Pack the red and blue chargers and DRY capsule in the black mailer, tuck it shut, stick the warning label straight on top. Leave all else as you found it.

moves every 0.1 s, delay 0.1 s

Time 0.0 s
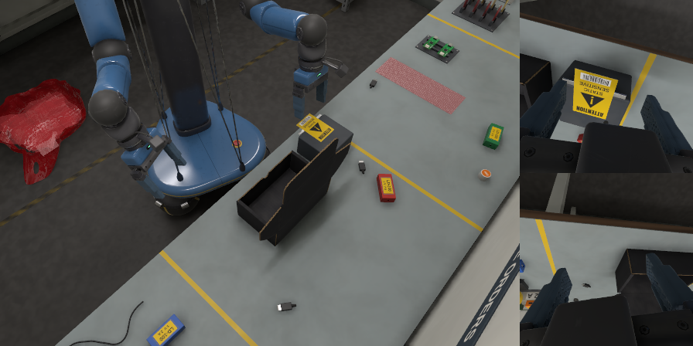C557 R445705378542588479540503592094e399681463 L535715445507597476566514574094e496685525

hold
R498499499498497501500
R495498498494491503500
R491498497490484506500
R487497495486477509500
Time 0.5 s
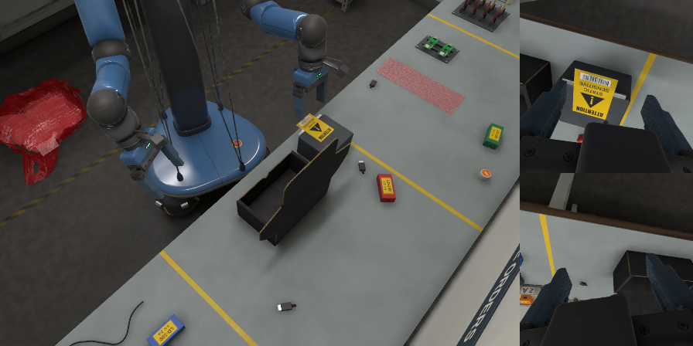C557 R443705377541588477526513596094e399681463 L535715445507597476566514574094e496685525

R483496494482470512500
R481495493480466514500
R480495493479464516500
R480495493479463517500
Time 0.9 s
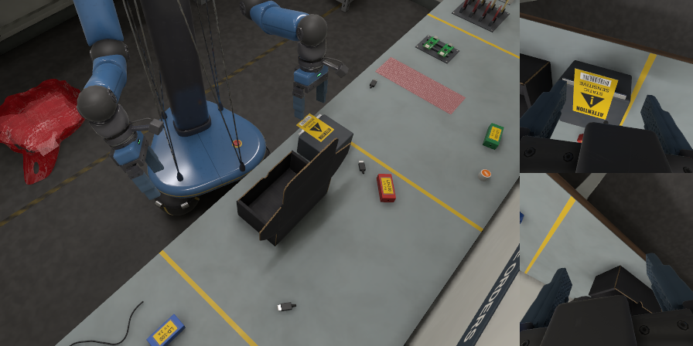C557 R435703374536588470473541587094e397681464 L535715445507597476566514574094e496685525

R480495493479463518500
R479496493480463518500
R479496493480463519500
R480495493480464520500
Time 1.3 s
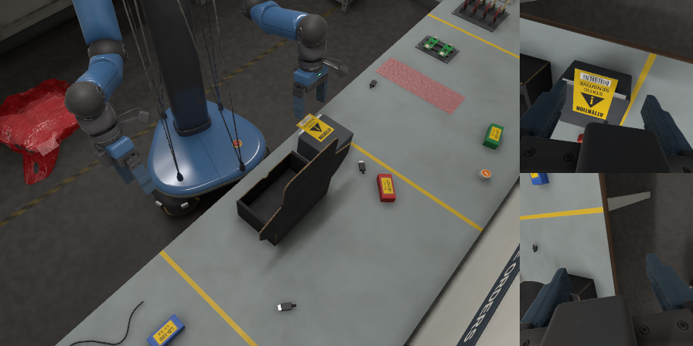C557 R427701371532587462427548549094e396682465 L535715445507597476566514574094e496685525

R480495494480464520500
R480495494480464521500
R481495494481467521500
R483496495483471520500
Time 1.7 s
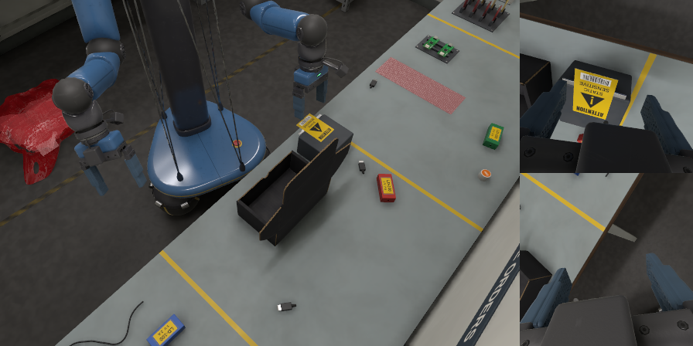C557 R418699368529583453404527489094e393683468 L535715445507597476566514574094e496685525

R487497497487477516500
R491498497491484511500
R494499498495491507500
R498499500498497503500
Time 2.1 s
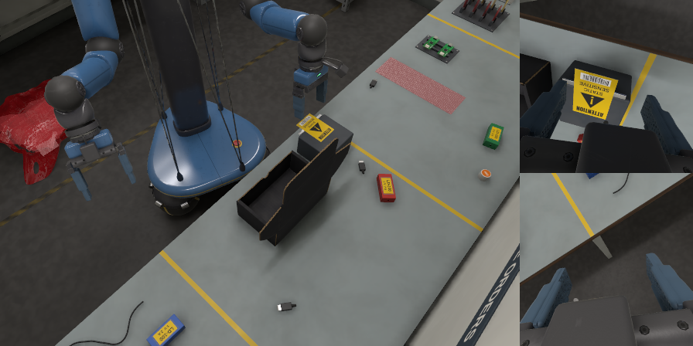C557 R413698367527580447410502457094e392684471 L535715445507597476566514574094e496685525

R500499500
hold
R500500500500500500495 L500499500500500500494
R505501505500501500500 L502499499499496501500
R512502512500503500484 L504498496498490502482
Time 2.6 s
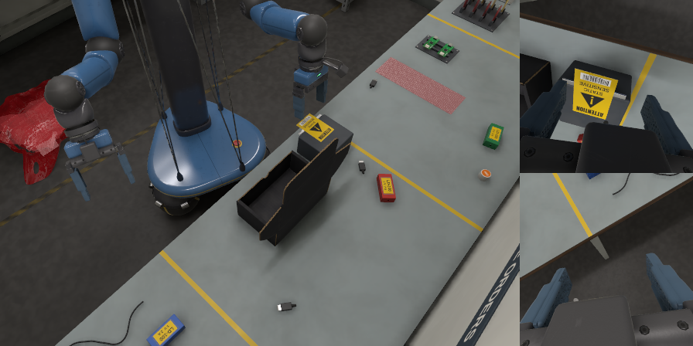C557 R413698367526580446410500456094e392684472 L535715445507597476565514574094e496685525

R523502521501506500500 L508497493496482503500
R533503529501509501478 L513495490494474505478
R540505536501510501500 L517494487492467507500
R543506540502510500497 L519494485491462509495
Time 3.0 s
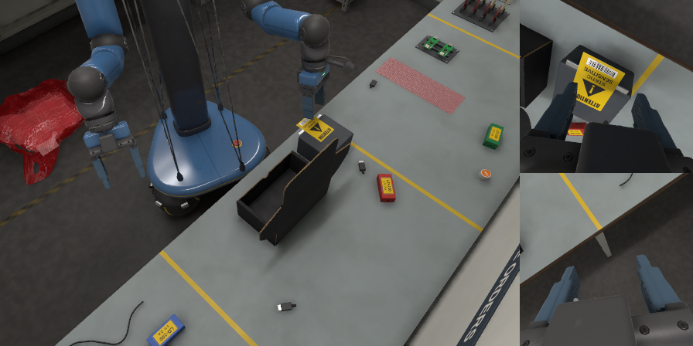C557 R424699377520581444406500466070e394686482 L540713441509595471537523590062e498684523

R544507541502511500500 L520493483489459510500
R544507541502511500500 L519493483489458510500
R545506541502511500500 L519493483489459511500
R544506541502511500500 L520493483488459511500
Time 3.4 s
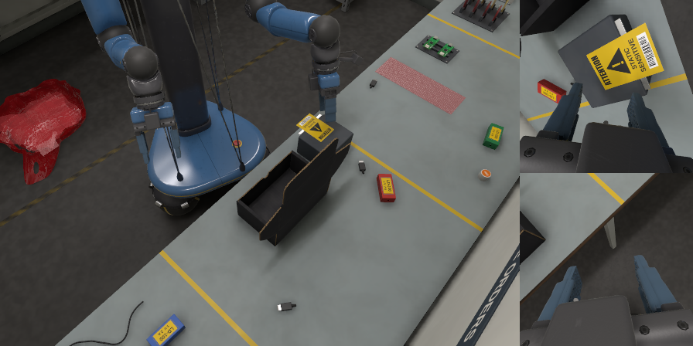C557 R441702394511582444402500480067e395687487 L548711435514592465482538591058e500683520

R545507541502511500500 L520494483488459512500
R545507542503511499500 L519494483487460513500
R544506541503511499500 L518494484488462512500
R541506538502511500500 L516494485489466510500
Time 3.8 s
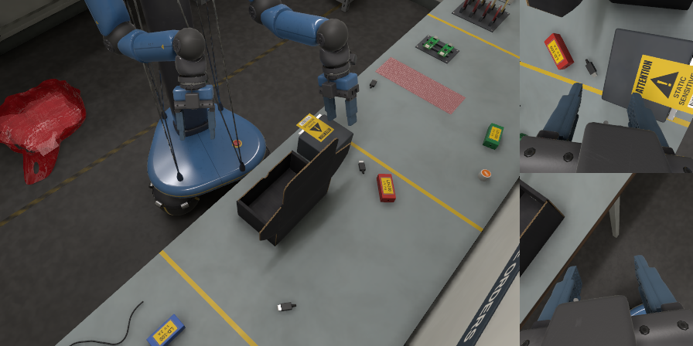C557 R463705415500584445400500500067e403686487 L557708426523588458423542547058e504681514

R534505531502509500500 L512496488491474508500
R525503522502506499500 L508497492494482506500
R514501513501503499500 L504498496496489504500
R505501505
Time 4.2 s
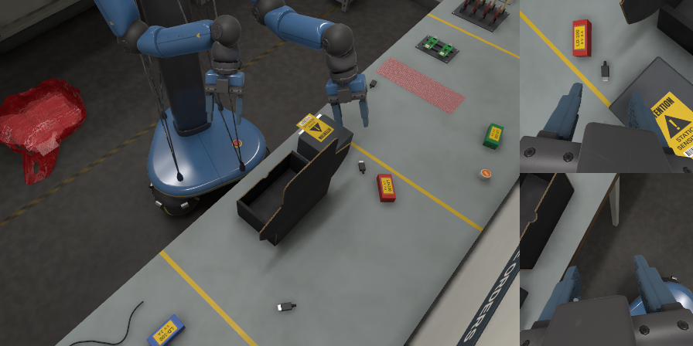C557 R476707426494584447401500511067e410684486 L562707422528586457408537514058e506680512

hold
hold
hold
B502502501
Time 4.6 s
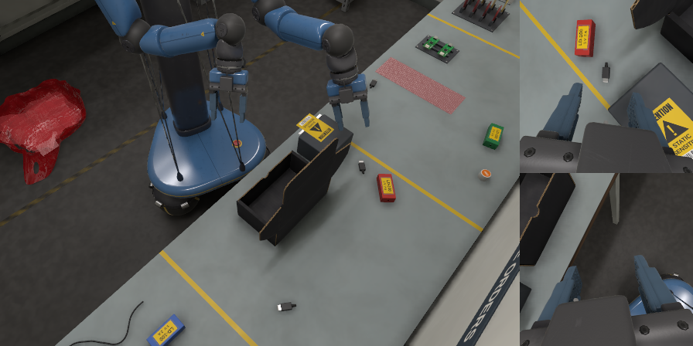C557 R477707427494585447401500512067e411684486 L562706421528586457407536510058e506680512

B506506502
L501500500 B511512504
B517518506
B522524508
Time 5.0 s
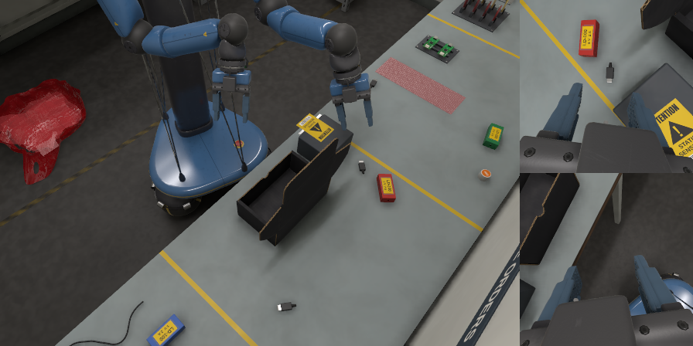C557 R480707427495585447401501511067e414684485 L566706421529586457407536509058e509680511

B527529509
R502500500 B530532510
B532535511
B533536512
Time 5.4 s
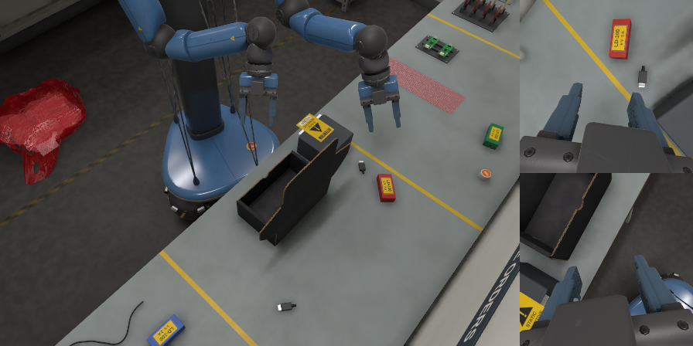C557 R503707423496585447400500508067e438684478 L589706420530586458407536506058e531680508

B534537512
B533536512
B532535511
B530532511
